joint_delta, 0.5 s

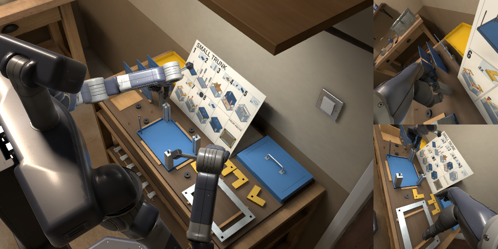R joints 58 49 -67 120 57 -89 2, 422 -148 217, 0 0 -100, 77 64 0, 96, tips 15 -12 123, 21 106 124, 4 106 125, -13 107 122, -28 104 102. L joints 34 54 -64 69 12 -110 106, 549 337 105, 0 0 -100, 0 -100 0, 21, tips 15 -22 124, 15 -72 125, 6 -43 74, -10 -41 66, -21 -39 60. Torso joints 655. Base. Camera -33 -646 1222, 38 53 -76, 81 -59 0

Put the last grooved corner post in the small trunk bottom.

Rr500500500 L500500500501500500500491t501494500i500505500m500500500r500500500l500500500 B500500500
